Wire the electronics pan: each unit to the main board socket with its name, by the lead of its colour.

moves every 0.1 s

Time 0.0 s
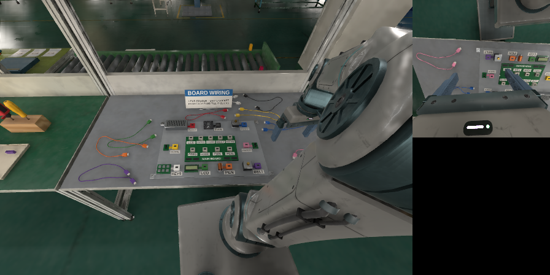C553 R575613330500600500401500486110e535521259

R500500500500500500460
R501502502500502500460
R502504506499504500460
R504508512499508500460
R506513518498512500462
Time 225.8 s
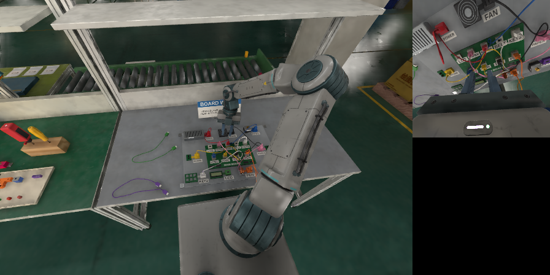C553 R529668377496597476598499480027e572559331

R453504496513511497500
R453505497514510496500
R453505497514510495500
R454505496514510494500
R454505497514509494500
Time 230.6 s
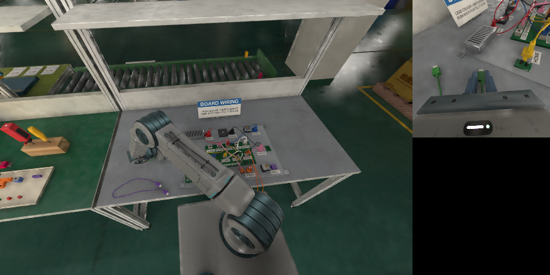C553 R453699379565553555565499424016e462597326

R500482500497497503500
R501475500495496505500
R503472499493494508500
R506471500491492509500
R510472500489491510500
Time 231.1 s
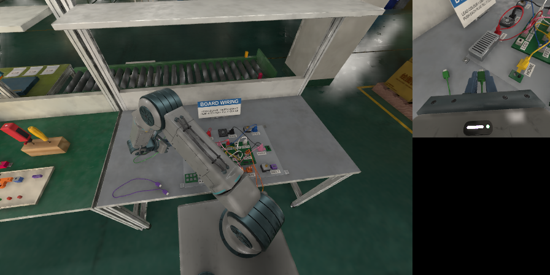C553 R455685379551567554573499432016e471577327

R514474500488491510500
R519478500487491510500
R522481500486490510500
R525485501486490510500
R527489501486490509500
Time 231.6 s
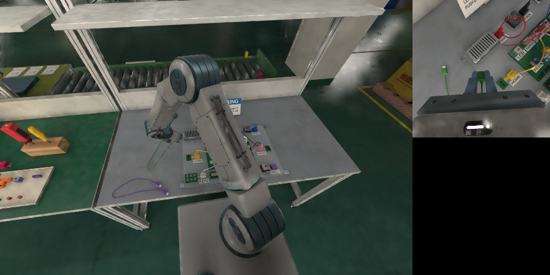C553 R466675379527587542585500447016e495555328

R529493500485491508500
R529495500485491507500
R529497500485490507500
R530498500485490507500e554499512
R530499500484490506500
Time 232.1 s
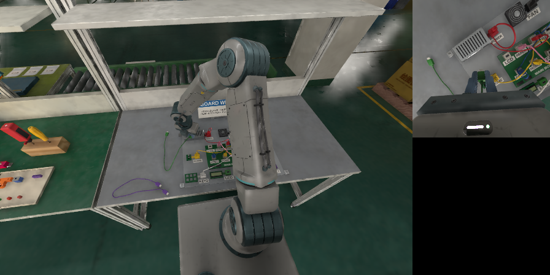C553 R481672379510597522593499462016e522549332

R530500501484490506500
R529501501484490505500
R529502501484489504500
R529505500484489504500
R528509500484490503500
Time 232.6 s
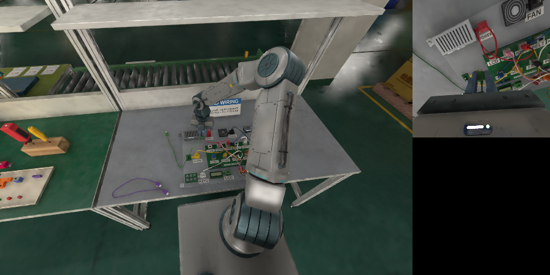C553 R497673379499600493598500481016e548557339

R526514501484490502500
R522518501483490502500
R515523500483490501500
R509525500484490500500
R504521500486490499500
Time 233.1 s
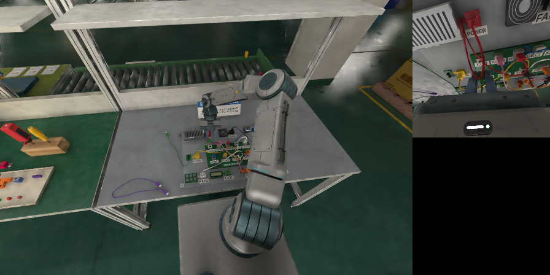C553 R508685379501592460600500502016e557578349

R501515500487491499500
R500510500490494499500
R500506500493496499500
R500503500496497499500
R500501500498498500500
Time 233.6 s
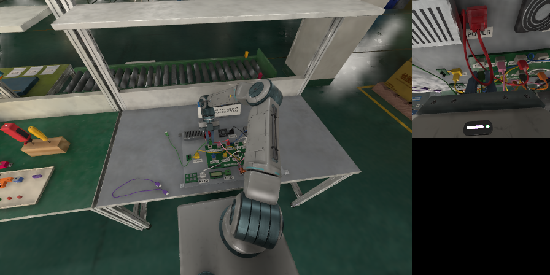C553 R508689379507585448599499511016e552589355

hold
hold
hold
hold
R499503500
R499507500500500499500
